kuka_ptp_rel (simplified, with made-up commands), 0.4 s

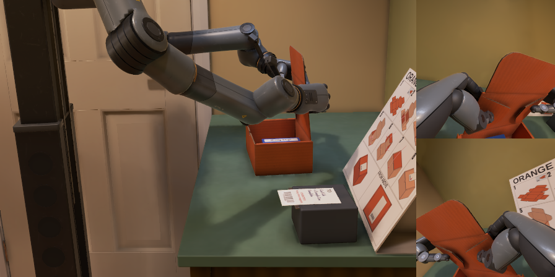R joints 16 43 -54 82 2 15 109, 559 -75 184, 3 91 -41, 100 -1 6, 2, tips 16 30 122, 24 49 123, 6 49 123, -13 50 121. L joints 1 4 -7 93 56 -48 5, 560 61 175, 2 -83 -56, -100 2 -7, 1, tips 16 -32 122, 24 -49 124, 6 -50 124, -13 -52 120. Torso joints 860. Base. Camera 243 -1476 544, 4 95 -31, 100 -6 -4

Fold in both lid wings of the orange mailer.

R: PTP_REL {A1 -0.07, A2 0.00, A3 0.05, A4 0.16, A5 -0.05, A6 -0.13, A7 -0.04}
R: GRIP(0.0)
R: SET_thumb({thumb_x -0.5, thumb_y -1.2, thumb_z 0.3})
R: SET_index({index_x 0.0, index_y 1.0, index_z 0.0})
R: SET_middle({middle_x 0.0, middle_y -1.0, middle_z -1.1})
L: PTP_REL {A1 -0.08, A2 0.04, A3 0.04, A4 0.10, A5 0.09, A6 -0.04, A7 -0.05}
L: GRIP(5.4)
L: SET_thumb({thumb_x -3.3, thumb_y 27.3, thumb_z 10.0})
L: SET_index({index_x 1.9, index_y -19.5, index_z 9.0})
L: SET_middle({middle_x 0.0, middle_y -15.5, middle_z 8.3})
L: SET_ring({ring_x 0.1, ring_y -2.9, ring_z 0.2})
